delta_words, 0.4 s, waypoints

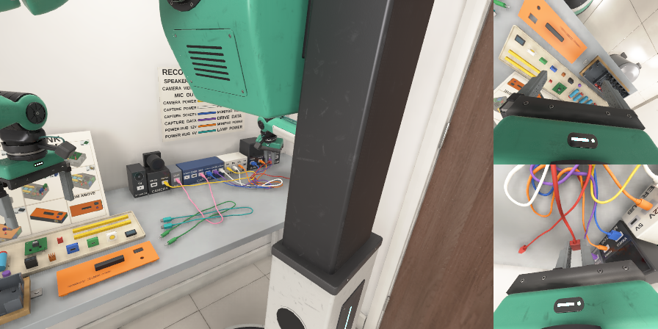R 132 461 1161, 14 94 30, -91 0 41, 19. L -423 336 507, 0 100 0, -36 0 -93, 110. Base. Camera 548, 2 39 92, 100 -5 0

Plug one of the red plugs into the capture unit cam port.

R left 138 up 1 near 73 tipaway 5 ccw 28 tipright 1 close 19 L right 0 B500500500
